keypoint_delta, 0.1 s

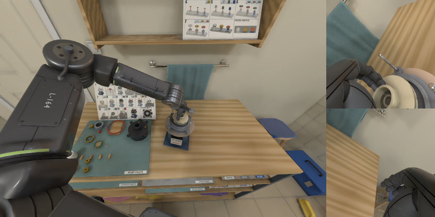R 478 228 146, 0 100 0, 31 0 95, 81, tips 13 -10 103, 18 89 104, 3 90 105, -11 90 102, -24 88 86. L 90 404 395, -1 100 -2, -50 -2 -87, 43, tips 13 -12 104, 20 -67 105, 5 -67 105, -8 -34 55, -18 -34 49. Base. Head 18 42. Camera 611, 0 67 74, 100 0 0

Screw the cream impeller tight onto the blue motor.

R501500501 L500500500543501502463498509t500500500i501500500m500500500r500500500l500500499 B500500500
